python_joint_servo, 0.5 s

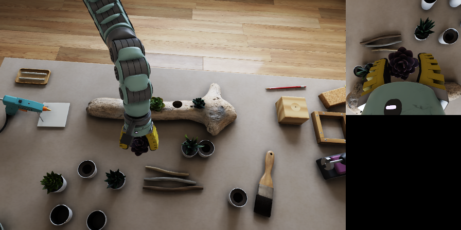R joints -33 24 -21 7 -23 -27 25, 522 486 161, 29 30 -91, 72 -70 -1, 57. Torso joints 598. Camera 613 692 812, -31 -29 -90, -74 67 4
arm.servo_j([-0.584, 0.411, -0.364, 0.121, -0.402, -0.466, 0.432])
arm.gripper.move(0.057)
torso.move(0.598)

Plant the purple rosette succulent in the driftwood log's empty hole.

arm.servo_j([-0.412, 0.300, -0.538, 0.209, -0.604, -0.513, -0.055])
arm.gripper.move(0.053)
